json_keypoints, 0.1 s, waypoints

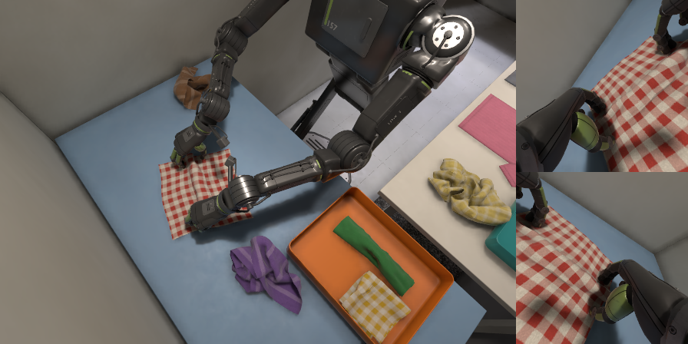R 573 -117 15, 1 1 -100, 96 -27 0, 52, tips 15 13 124, 23 80 125, 6 80 125, -10 40 66, -22 39 59. L 651 75 15, 1 -1 -100, -87 50 -1, 54, tips 15 -11 124, 24 -80 125, 6 -80 125, -10 -40 65, -21 -39 59. Base. Camera 745 349 830, -34 -32 -88, -76 65 5
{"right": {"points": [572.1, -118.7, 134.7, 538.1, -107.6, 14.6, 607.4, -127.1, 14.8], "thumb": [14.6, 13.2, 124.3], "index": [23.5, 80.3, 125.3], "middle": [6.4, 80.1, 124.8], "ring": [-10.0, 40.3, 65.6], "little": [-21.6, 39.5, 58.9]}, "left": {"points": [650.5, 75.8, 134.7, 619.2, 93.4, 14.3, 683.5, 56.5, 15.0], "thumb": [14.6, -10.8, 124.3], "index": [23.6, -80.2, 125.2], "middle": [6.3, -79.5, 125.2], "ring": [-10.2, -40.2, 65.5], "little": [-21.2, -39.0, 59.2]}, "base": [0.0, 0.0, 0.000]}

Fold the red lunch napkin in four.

{"right": {"points": [570.4, -119.1, 130.8, 551.8, -112.5, 10.6, 592.3, -123.5, 11.0], "thumb": [15.7, 33.3, 121.3], "index": [23.0, 70.7, 124.2], "middle": [6.4, 70.4, 123.6], "ring": [-10.0, 40.3, 61.3], "little": [-20.3, 40.0, 55.4]}, "left": {"points": [649.1, 77.1, 129.0, 633.1, 86.2, 8.6, 668.7, 65.5, 9.4], "thumb": [15.7, -32.5, 121.5], "index": [23.0, -69.2, 124.1], "middle": [6.3, -68.2, 123.2], "ring": [-10.2, -40.0, 61.3], "little": [-20.2, -39.5, 55.4]}, "base": [-0.9, -0.1, 0.000]}
